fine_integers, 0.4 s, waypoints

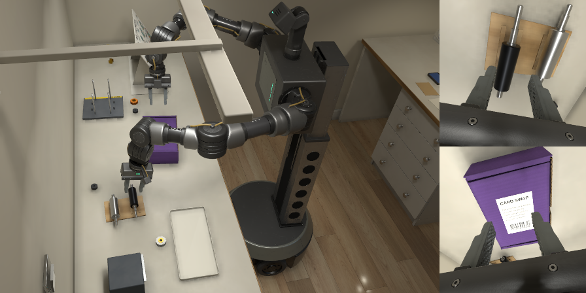R 586 -75 185, 1 27 -96, -100 2 0, 50. L 697 337 89, 19 3 -98, 97 12 19, 44. Base. Camera 611 1418 1341, -15 -71 -69, -99 14 7
58631,-7457,18465,-20448,20965,2869,4995,69747,33666,8939,19898,22600,2234,4429,0,0,0

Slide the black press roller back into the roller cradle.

58676,-7368,18564,-20448,20964,2857,4995,69552,32408,7070,19979,22609,2001,4429,4,0,0
